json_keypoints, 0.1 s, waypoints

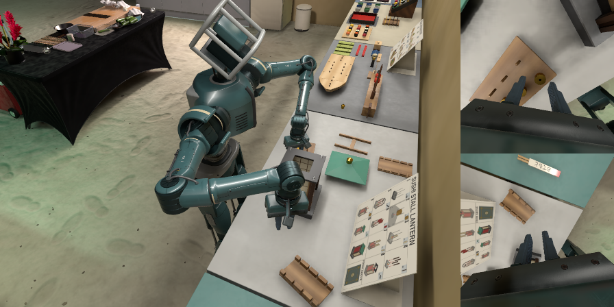R 399 -388 320, -1 1 -100, -86 -51 0, 21. L 295 213 57, 0 0 -100, -81 -58 0, 46. Base. Camera 502 -935 1086, -33 67 -66, 91 41 -4
{"right": {"points": [399.6, -388.7, 440.2, 416.5, -377.3, 320.2, 381.4, -398.0, 320.2]}, "left": {"points": [294.8, 212.7, 177.1, 267.6, 194.0, 57.1, 321.5, 232.4, 57.1]}, "base": [0.0, 0.0, 0.000]}

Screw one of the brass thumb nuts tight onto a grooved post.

{"right": {"points": [399.2, -388.4, 440.1, 416.2, -377.6, 320.0, 381.1, -398.4, 320.1]}, "left": {"points": [292.1, 205.9, 161.9, 264.8, 187.7, 41.9, 319.1, 225.5, 42.0]}, "base": [-0.3, -0.1, 0.001]}
